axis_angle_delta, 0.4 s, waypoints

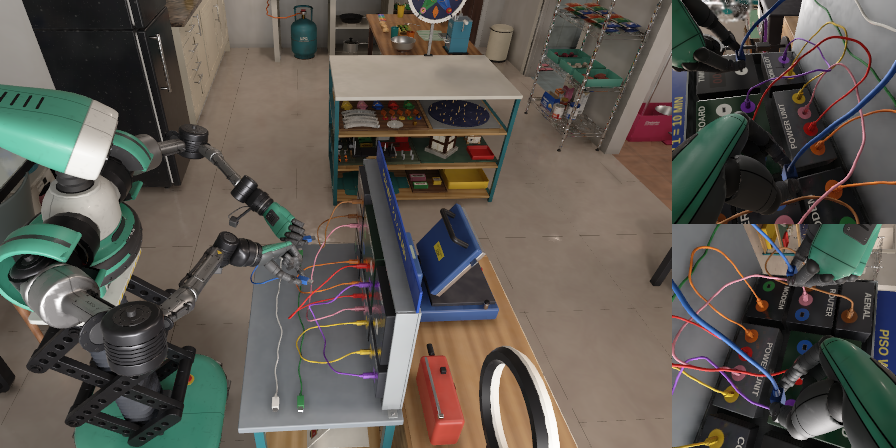R 533 -57 997, 70 -32 -64, 41 91 -1, 3, tips 14 35 124, 16 60 126, 7 45 63, -10 43 56, -22 41 51. L 542 134 966, 74 20 -64, -27 96 -1, 3, tips 14 -34 124, 15 -60 126, 6 -45 62, -10 -43 56, -22 -42 51. Base. Camera 566 -889 1840, 5 78 -62, 100 -6 2

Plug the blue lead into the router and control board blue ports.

right position: 3.4 5.2 2.9; rotation: 0.01 0.01 1.00 15.7; gripper: 0.0; thumb: 0.4 2.7 -1.2; index: 0.5 -2.8 -1.2; middle: 0.0 0.0 0.0; ring: 0.0 -0.1 0.0; little: 0.1 -0.1 0.0
left position: 5.3 -1.0 0.9; rotation: -0.01 0.01 -1.00 15.7; gripper: 0.0; thumb: 0.5 -2.8 -1.2; index: 0.5 2.7 -1.2; middle: 0.0 0.0 0.0; ring: 0.0 0.0 0.0; little: 0.1 0.1 0.1
base: 0.0 0.0 0.0
